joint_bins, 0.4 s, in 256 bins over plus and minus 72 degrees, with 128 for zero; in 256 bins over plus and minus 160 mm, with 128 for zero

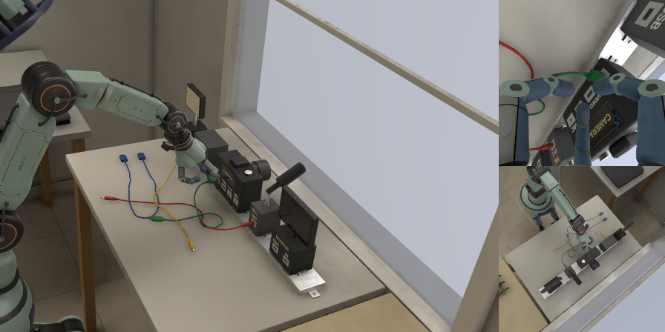R joints -12 6 102 -5 31 8, 561 106 79, 47 9 -88, 88 8 48, 27, tips 0 -18 133, 20 12 134, -20 13 134. Torso joints 64. Base. Camera 25 -1316 1071, 37 77 -53, 92 -37 10

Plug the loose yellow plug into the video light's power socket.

130 123 129 127 138 128 39 128 128 128 128 128 128 129 127 128 128 128 128 128
